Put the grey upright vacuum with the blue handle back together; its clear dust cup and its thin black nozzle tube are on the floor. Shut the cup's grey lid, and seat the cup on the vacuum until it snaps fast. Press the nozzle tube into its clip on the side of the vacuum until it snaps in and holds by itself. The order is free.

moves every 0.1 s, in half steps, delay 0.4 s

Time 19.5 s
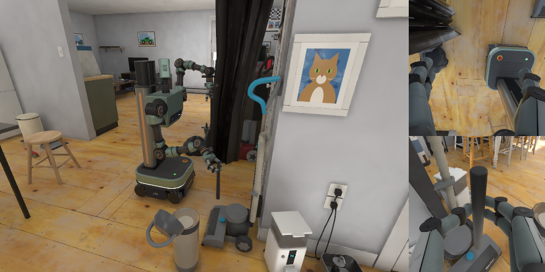C523 R526669514551537422417497444011t500487644i512515646m488516646e421674580 L510597699500600500473500404126t500575645i512426647m488426647e443529740

R582502526500496500500
R584510533500492500500t500538474
R588512536500492500500
R586514533500492500500
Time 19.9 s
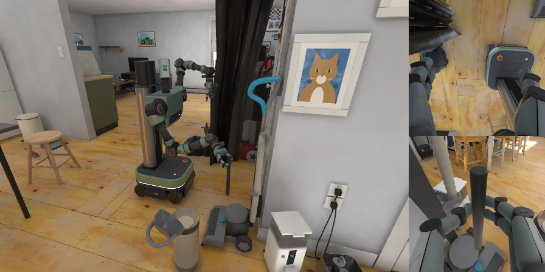C523 R542660512544537418413497452011t500487644i512515646m488516646e443669580 L510597699500600500473500404126t500575645i512426647m488426647e443529741

R586514533500490500500
R583512532500490500500
R580512534500492500500
R573512530500492500500
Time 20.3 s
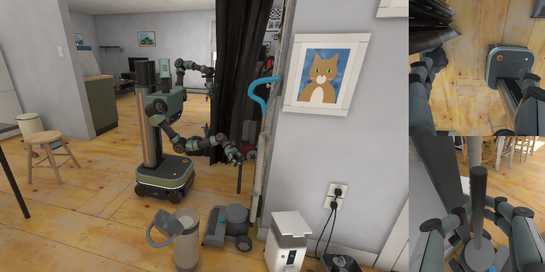C523 R561662519547537420415496448011t500487644i512515646m488516646e457662583 L510597699500600500473500404126t500575645i512426647m488426647e443529741

R564510525502492501500
R549506519
R531504514500496500500
R515502506
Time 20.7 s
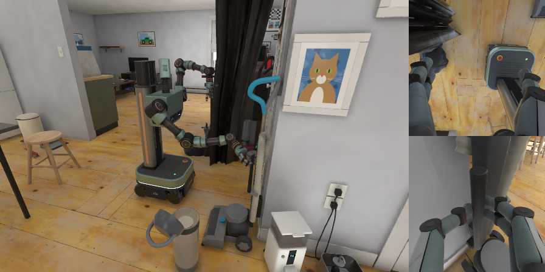C523 R578665525552537423418496443011t500487644i512515646m488516646e470652582 L510597699500600500473500404126t500575645i512426647m488426647e443529741

hold
hold
R498498499
hold
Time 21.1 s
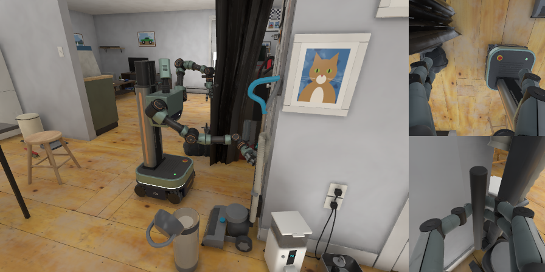C523 R590667530554537425420495440011t500487644i512515646m488516646e478642581 L510597699500600500473500404126t500575645i512426647m488426647e443529741

R497504497t500537475i500463476m500462476
R494510492499498502500
R490514483
R490514477
R490512477
R491508481
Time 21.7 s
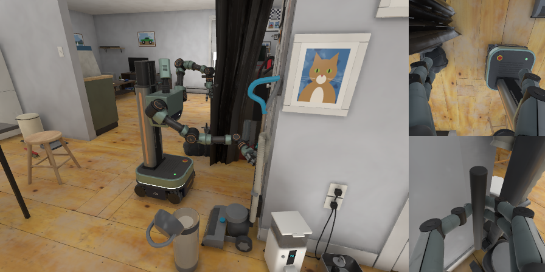C523 R590668530555537425420495440011t500487644i512515646m488516646e479642581 L510597699500600500473500404126t500575645i512426647m488426647e443529741

R494506490
R497508497
hold
hold
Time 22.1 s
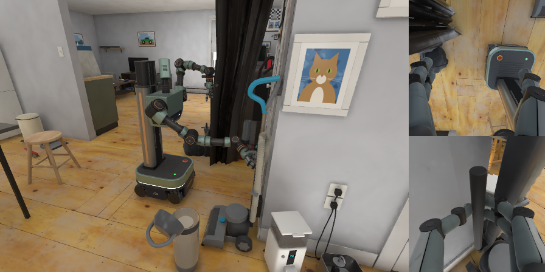C523 R588671526555538425421494439011t500487644i512515646m488516646e477644578 L510597699500600500473500404126t500575645i512426647m488426647e443529741

hold
hold
hold
R498496499
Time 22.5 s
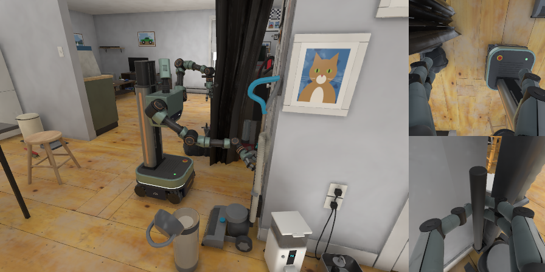C523 R588673524555538425421494439011t500487644i512515646m488516646e477644578 L510597699500600500473500404126t500575645i512426647m488426647e443529741

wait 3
R497498497
R495498495
R497502495
R499504498
R498506499
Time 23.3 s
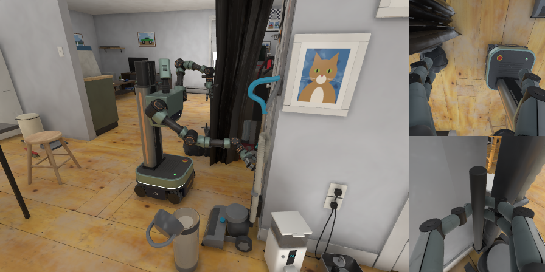C523 R587673524555538425421494439011t500487644i512515646m488516646e477644578 L510597699500600500473500404126t500575645i512426647m488426647e443529741

R498506499
R498506499t500537476m500462475
R498508499
hold
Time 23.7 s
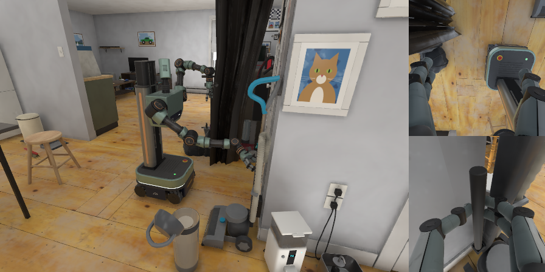C523 R587674524555538425421494439011t500487644i512515646m488516646e476645577 L510597699500600500473500404126t500575645i512426647m488426647e443529741

hold
R498502501
R498496501
R498492499
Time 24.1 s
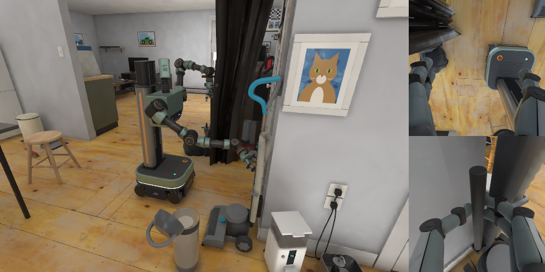C523 R587674523555537425421495439011t500487644i512515646m488515646e477644577 L510597699500600500473500404126t500575645i512426647m488426647e443529741

R498490499
R497492497
hold
R499500498
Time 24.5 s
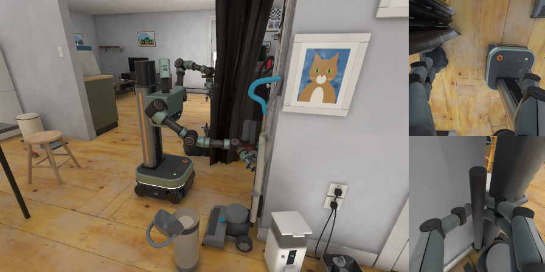C523 R587674524555538425421494439011t500487644i512515646m488515646e476644577 L510597699500600500473500404126t500575645i512426647m488426647e443529741

R498504499
R498506499
R498508499
R498508499
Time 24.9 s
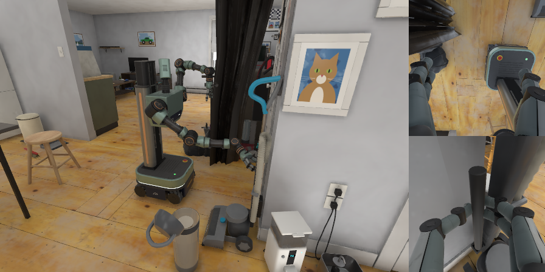C523 R587673523555538425421494439011t500487644i512515646m488515646e476645577 L510597699500600500473500404126t500575645i512426647m488426647e443529741

R498510499
hold
hold
R496504499
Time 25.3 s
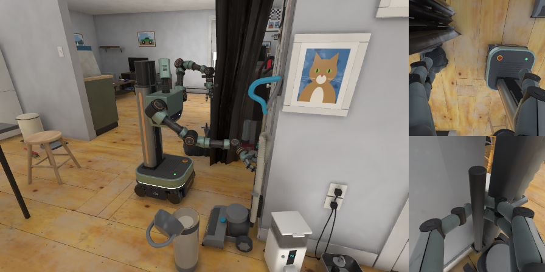C523 R587674523555537425421495439011t500487644i512515646m488515646e476644577 L510597699500600500473500404126t500575645i512426647m488426647e443529741

R496496499t500537476i500462475
R498494499
R500492500
R502492499
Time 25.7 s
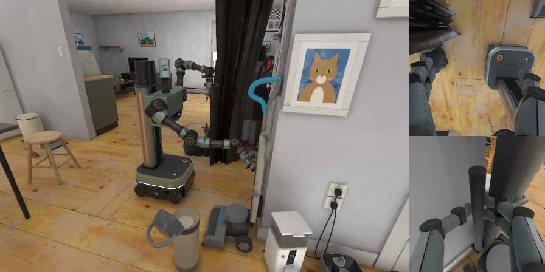C523 R587674523555537425421494439011t500487644i512515646m488515646e477644577 L510597699500600500473500404126t500575645i512426647m488426647e443529741

R505494497
R503498497
R501500498
hold
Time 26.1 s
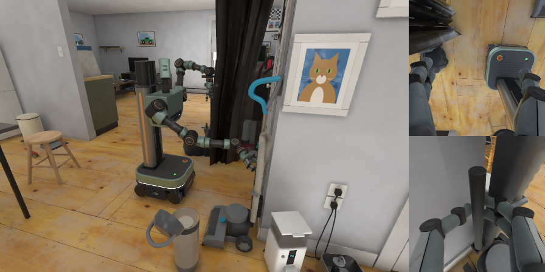C523 R587674523555538425421494439011t500487644i512514646m488515646e476644577 L510597699500600500473500404126t500575645i512426647m488426647e443529741

hold
hold
hold
R498498501
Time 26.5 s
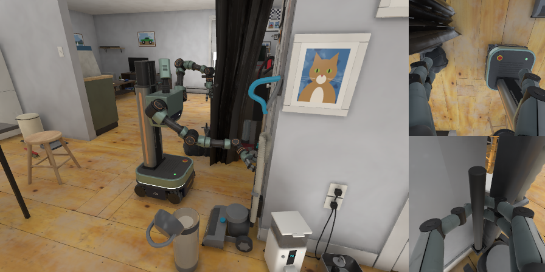C523 R588674523555538425421494439011t500487644i512514646m488515646e478643576 L510597699500600500473500404126t500575645i512426647m488426647e443529741

hold
R498500501
R498502499
R498504499
R498504499
R498504499
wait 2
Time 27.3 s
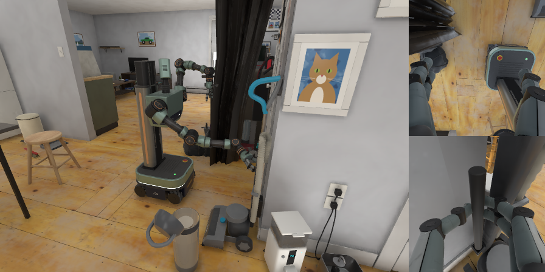C523 R588674523555538425421494439011t500487644i512514646m488515646e477643576 L510597699500600500473500404126t500575645i512426647m488426647e443529741

hold
R498500499
R498504499
R498506499
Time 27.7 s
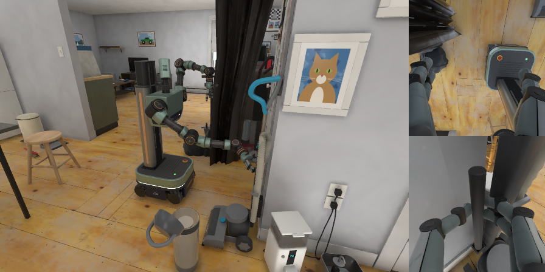C523 R588676523555538425421495439011t500487644i512514646m488515646e478643576 L510597699500600500473500404126t500575645i512426647m488426647e443529741

R498506499
R498506499
R498510499
R498514499
R496518499
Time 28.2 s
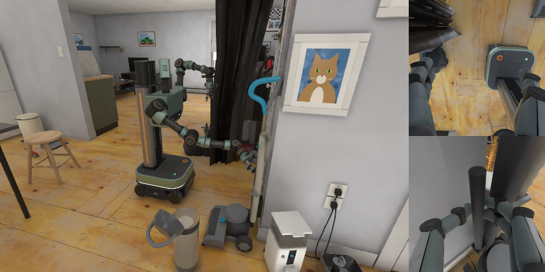C523 R588677523555537425421494439011t500487644i512514646m488515646e478643576 L510597699500600500473500404126t500575645i512426647m488426647e443529741

R496522501
R496524501t500537477m500462475
R494528500
R494532500
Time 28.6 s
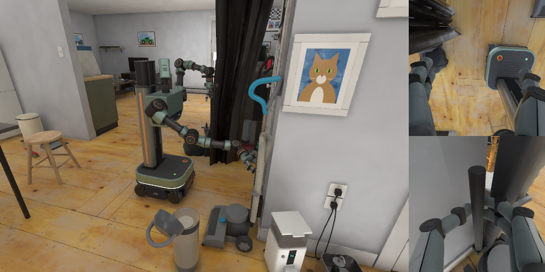C523 R588677523555537425421495439011t500487644i512514646m488515646e478642576 L510597699500600500473500404126t500575645i512426647m488426647e443529741

R494536500t500541468i500466480m500465480
R492540500
R490542497
R490546499
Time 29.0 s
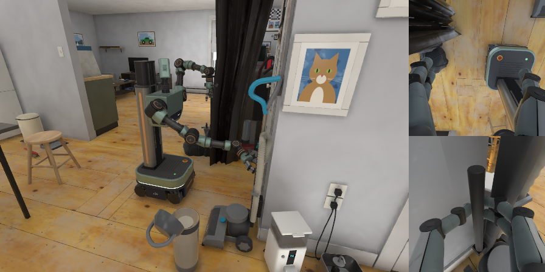C523 R589677523556536425421495439011t500486644i512514646m488515645e479641576 L510597699500600500473500404126t500575645i512426647m488426647e443529741

hold
R490546499
hold
hold
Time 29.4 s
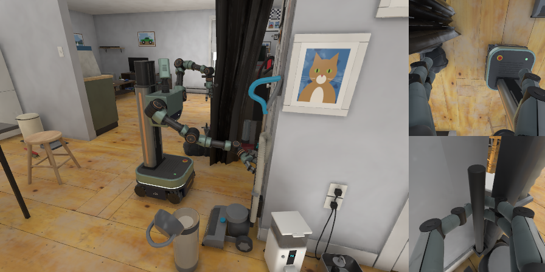C523 R589677523556535425421495439011t500487644i512515646m488516645e480640575 L510597699500600500473500404126t500575645i512426647m488426647e443529740

R489536501t500532480i500472487m500472487
R489528501t500512495i500490497m500490497
R491520502t500499500i500501500m500501500
R495514505t500498500i500502500m500502500
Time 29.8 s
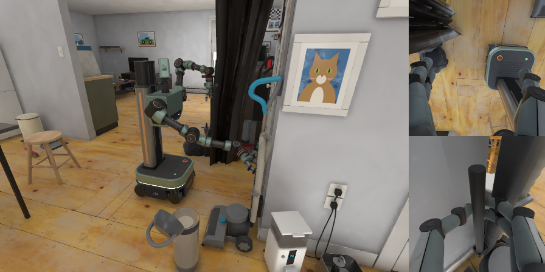C523 R589677523556535425421495439011t500487643i512515646m488516645e480639575 L509597699500600500473500404126t500575645i512426647m488426647e443529740

Rt500497500i500502500m500502500
R501496504t500497500i500502499m500503500
R499482504t500491501i500506499m500506500
R499468504i500506499m500507500
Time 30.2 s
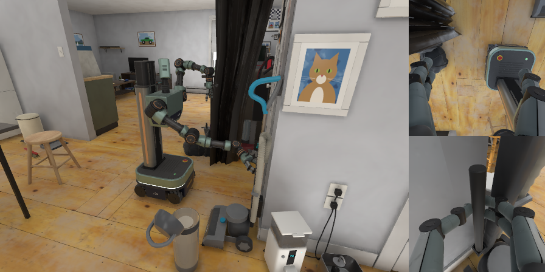C523 R589678523555536425421495439014t500486644i512516647m488517646e479641576 L510597699500600500473500404126t500575645i512426647m488426647e443529740

R497454505i500506500m500504500
R495442505i500502500m500501500
R495438505t500498500
R495438505i500498500
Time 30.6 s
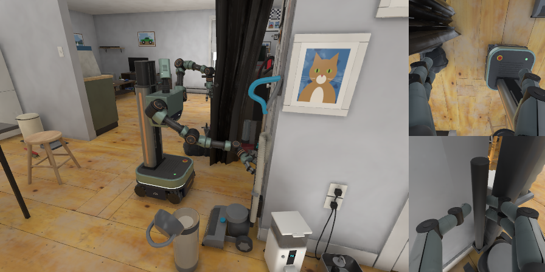C523 R589678524555538425421494439023t500482644i512521647m488521646e479642576 L510597699500600500473500404126t500575645i512426647m488426647e443529741

R491440504
R485446502
R475458500500496500500
R464470495500494500500
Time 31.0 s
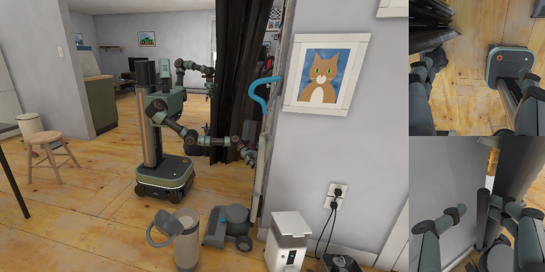C523 R588667525555538426421495439033t500476645i512526646m488525646e477644578 L510597699500600500473500404126t500575645i512426647m488426647e443529741

R449482491500492500500
R439490488501490498500
R430492484501488498500
R426492483500488500500
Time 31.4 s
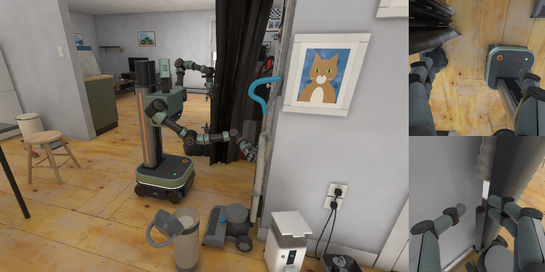C523 R585656526556538426422494438033t500475645i512524646m488525646e475647580 L510597699500600500473500404126t500575645i512426647m488426647e443529741

R422492483500488500500
R425490484498488499500
R436492485500488500500
R453494490500492500500
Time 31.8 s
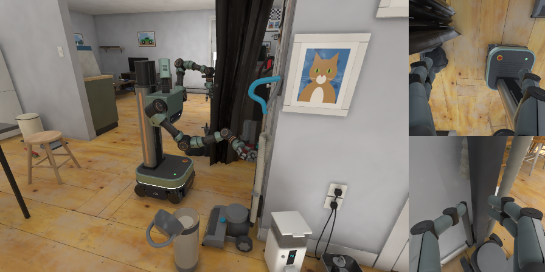C523 R573653523562538431427495432033t500475645i512524646m488525646e464657581 L510597699500600500473500404126t500575645i512426647m488426647e443529741

R475496493500496500500
hold
hold
hold
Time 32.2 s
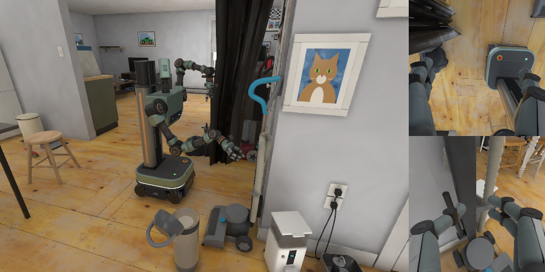C523 R557651520568538437434495425033t500475645i512524646m488525646e450666577 L510597699500600500473500404126t500575645i512426647m488426647e443529741

R485496477491508504500
R470492451481518508500
R455484426470526513500
R445476409462532517500
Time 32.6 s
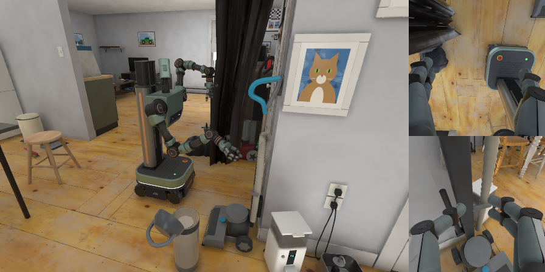C523 R554651520569538439435495424033t500475645i512524646m488525646e447668575 L510597699500600500473500404126t500575645i512426647m488426647e443529741

R438466407460536516500
R433456410457536515500
R430448420455536515500
R432442430455536515500
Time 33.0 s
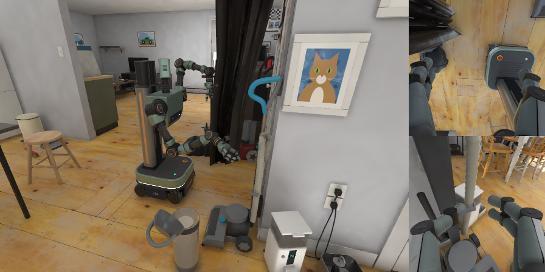C523 R549650512562534429429485431033t500474645i512524646m488525646e446668572 L510597699500600500473500404126t500575645i512426647m488426647e443529741

R431432438453536514500
R437426450451534512500
R438422461451532512500
R441420472451532512500
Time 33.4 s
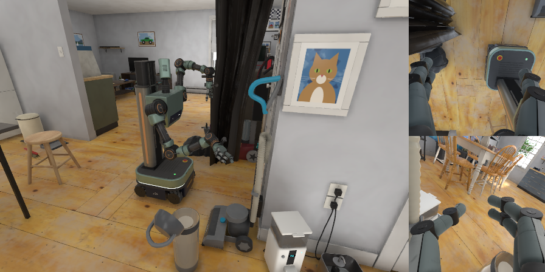C523 R533640490534511407418455464033t500474645i512524646m488525646e444667563 L510597698500600500473500404126t500575645i512426647m488426647e443529741

R446418484450532510500
R450418493450530510500
R453418504447528511500
R461420515447526511500
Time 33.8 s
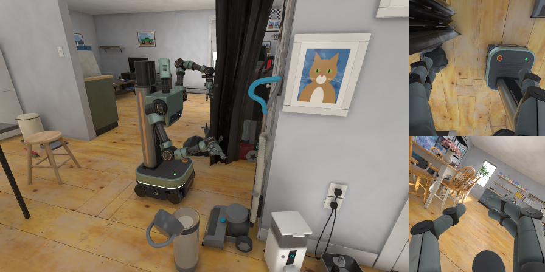C523 R518623478510478403420441505033t500474645i512524646m488525646e441666554 L510597698500600500473500404126t500575645i512426647m488426647e443529741

R469426525447524511500
R473428532447524513500
R480434538445522512500
R484442543445520512500
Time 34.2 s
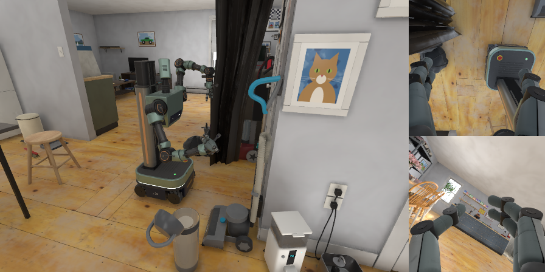C523 R507605477493443418430445545033t500474645i512524646m488525646e439663546 L510597698500600500473500404126t500575645i512426647m488426647e443529741

R491450549445520514500
R499460551446520515500
R505470553446518515500
R509478554446516517500
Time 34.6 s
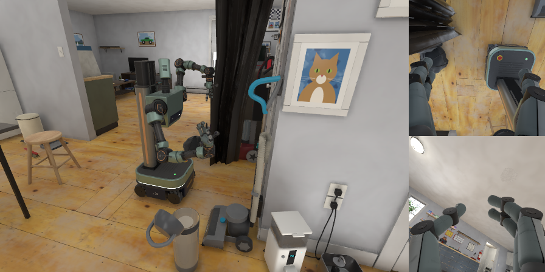C523 R501589484487415449445463575033t500474645i512524646m488525646e436660538 L510597698500600500473500404126t500575645i512426647m488426647e443529741

R515488554445516519500
R517498552445514519500
R520510549447514521500
R523518545446514523500
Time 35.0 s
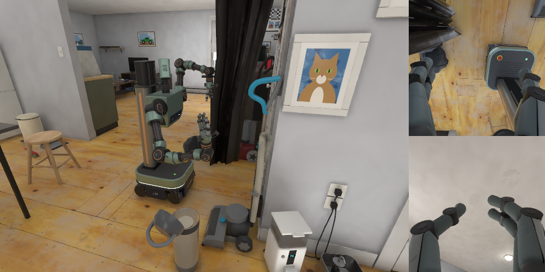C523 R501580496493401489460493591033t500474645i512524646m488525646e433655530 L510597698500600500473500404126t500575645i512426647m488426647e443529741

R525530538446514525500
R527536532448514526500
R527544522449514528500
R525552515449514530500
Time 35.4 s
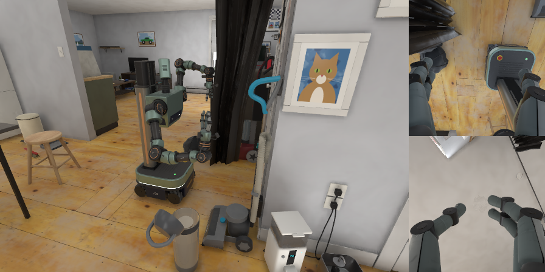C523 R506580508509405530469526592033t500474645i512524646m488525646e429650523 L510597698500600500473500404126t500575645i512426647m488426647e443529741

R522560504451512530500
R520566495451512530500
R517568484452514533500
R511570474452516535500
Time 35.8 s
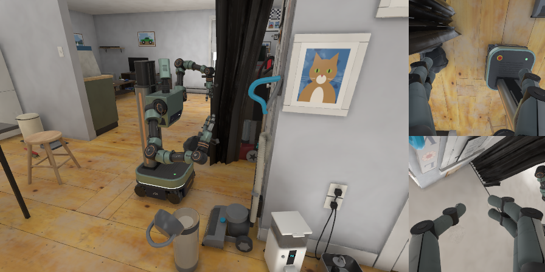C523 R513589516531428562470554579033t500474645i512524646m488525646e425644517 L510597698500600500473500404126t500575645i512426647m488426647e443529741

R504574462453516535500
R498574452453516535500
R492572442455518536500
R484568434457518536500
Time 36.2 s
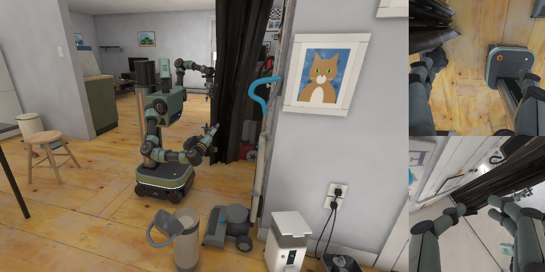C523 R518604515551463578462572559033t500474645i512524646m488525646e421637511 L510597698500600500473500404126t500575645i512426647m488426647e443529741

R475566423457520538500
R468560419459522539500
R459554413461522537500
R450548406463522538500
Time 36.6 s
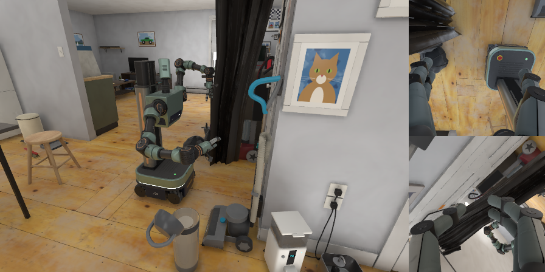C523 R518622505565506576448576538033t500474645i512524646m488525646e417630507 L510597698500600500473500404126t500575645i512426647m488426647e443529741

R443538402463522538500
R439528403466524536500
R430520405466524536500
R424516403466524536500
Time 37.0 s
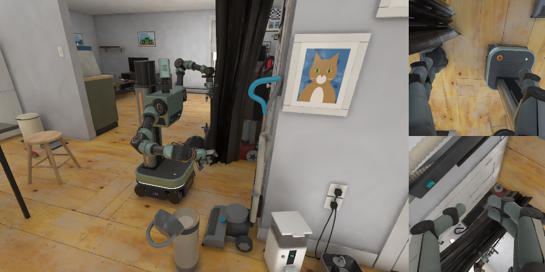C523 R511637486568546557432569525033t500474645i512524646m488525646e412622504 L510597698500600500473500404126t500575645i512426647m488426647e443529741

R425514408468524535500
R426518412469522533500
R425530416466520536500
R426542420465518538500
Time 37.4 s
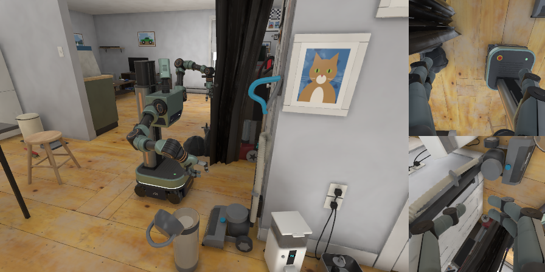C523 R497645463558576529418553522033t500474645i512524646m488525646e408614501 L510597698500600500473500404126t500575645i512426647m488426647e443529741

R425548424463514540500
R424548426462512542500
R425538433462510542500
R428528437465508540500
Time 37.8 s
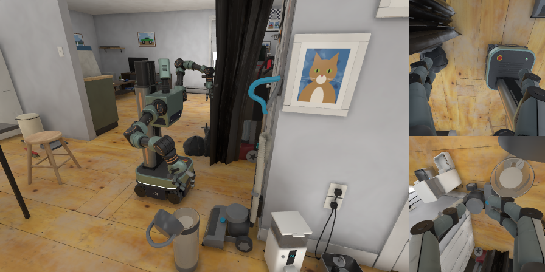C523 R480651442537593500410536526033t500474645i512524646m488525646e406610501 L510597698500600500473500404126t500575645i512426647m488426647e443529741

R437518450470506536500
R453510465476504527500
R475504483486502515500
R493500496
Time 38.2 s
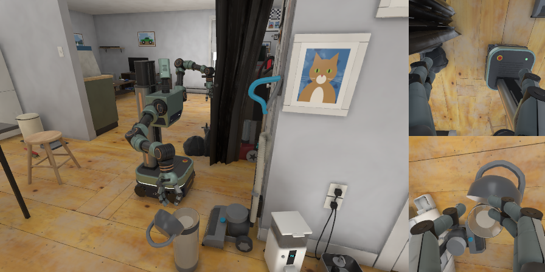C523 R465660427511596474406518528033t500474645i512524646m488525646e407613501 L510597698500600500473500404126t500575645i512426647m488426647e443529741

hold
hold
hold
hold
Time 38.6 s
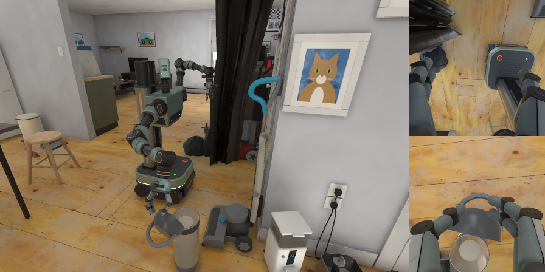C523 R452664416487588455405501530033t500474645i512524646m488525646e407617502 L510597698500600500473500404126t500575645i512426647m488426647e443529741

hold
R501498504
hold
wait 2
R495512495
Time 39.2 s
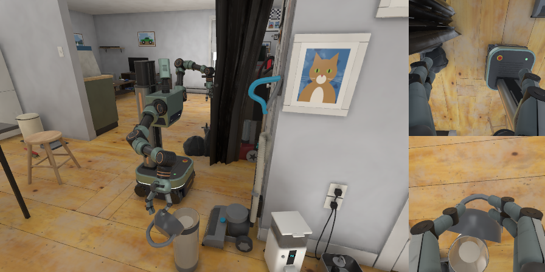C523 R452664416487588455405501530033t500474645i512524646m488525646e408617502 L510597698500600500473500404126t500575645i512426647m488426647e443529741

R491528487
R490546485502500501500
R491552487
R497552497
R502542507
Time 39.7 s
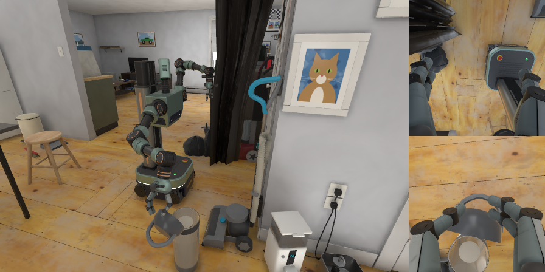C523 R451665415487588455405501530033t500474645i512524646m488525646e408618502 L510597698500600500473500404126t500575645i512426647m488426647e443529741

R511524521
R520504532
R521486537
R523476539
